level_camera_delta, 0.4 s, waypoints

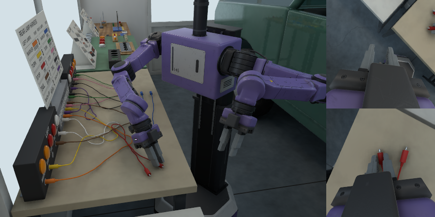R -20 608 765, 38 86 -32, -65 1 -76, 15. L 200 508 697, -30 91 -29, -70 0 71, 30. Base. Camera 626, 0 46 89, 100 0 0

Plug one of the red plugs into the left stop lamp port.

R499496501500501500485 L499500500500500500501 B500500501
